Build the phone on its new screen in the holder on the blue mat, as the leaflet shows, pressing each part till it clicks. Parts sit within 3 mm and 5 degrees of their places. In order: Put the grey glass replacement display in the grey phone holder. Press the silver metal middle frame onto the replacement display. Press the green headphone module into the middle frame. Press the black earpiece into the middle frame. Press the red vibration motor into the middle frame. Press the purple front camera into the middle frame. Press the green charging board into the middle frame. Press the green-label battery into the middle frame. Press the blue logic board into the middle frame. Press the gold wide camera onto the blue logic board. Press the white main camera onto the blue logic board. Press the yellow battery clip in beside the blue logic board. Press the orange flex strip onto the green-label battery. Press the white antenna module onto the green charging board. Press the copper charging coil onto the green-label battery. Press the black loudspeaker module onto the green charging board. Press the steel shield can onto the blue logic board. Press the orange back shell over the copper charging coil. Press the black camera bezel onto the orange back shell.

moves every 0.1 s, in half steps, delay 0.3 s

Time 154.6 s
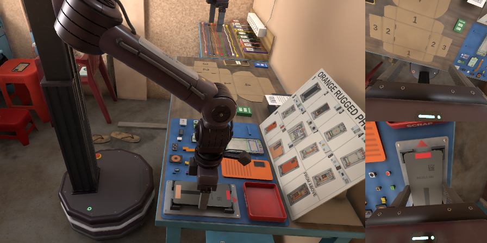C537 R522647364500600500496500400076e461536368 L538578516500600500515500401110e486496569

R497506501
R497508501
R497512501500500500500
R497516501
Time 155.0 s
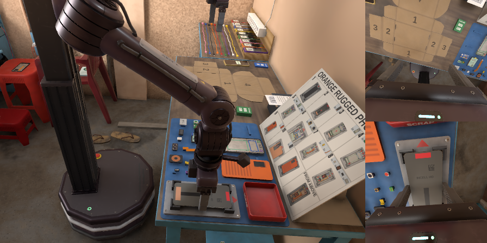C537 R523649364500600500497500400076e461536369 L538578516500600500515500401110e486496569

R497522501
R497528501
R497530501
hold
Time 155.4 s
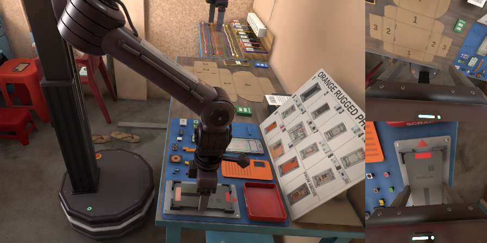C537 R523650364500600500497500400076e462537369 L538578517500600500515500401110e486496569

hold
hold
R497530501
R497528501
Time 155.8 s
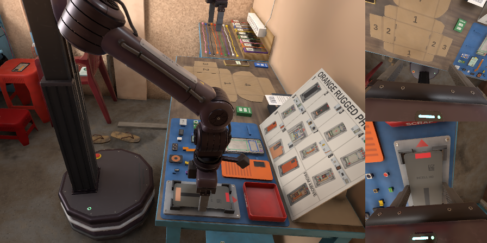C537 R523650364501600500497500400076e463537369 L538578517500600500515500401110e486496568

R497514501
R497502503502498501510
R497500503502498501506
R497498503
hold
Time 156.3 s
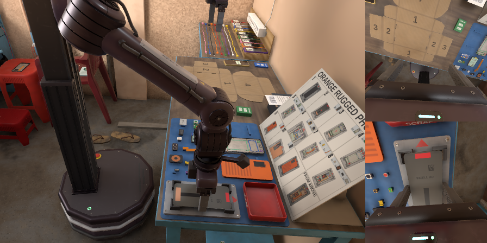C537 R523650364500600500497500400076e462537369 L538578517500600500515500401110e486497568

hold
R497498503500500500500
R497496501
R497486501
